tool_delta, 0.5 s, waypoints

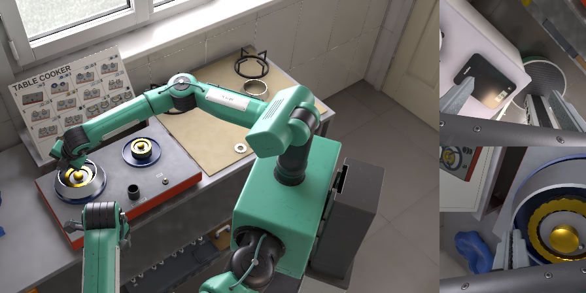R -511 1293 1029, -47 87 15, 84 49 -23, 3. L -233 1106 575, 0 100 0, 36 0 93, 110. Base. Camera 1428, 2 75 66, 100 -3 0

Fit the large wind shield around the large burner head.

R499508517499501500498 L500500500 B500500500
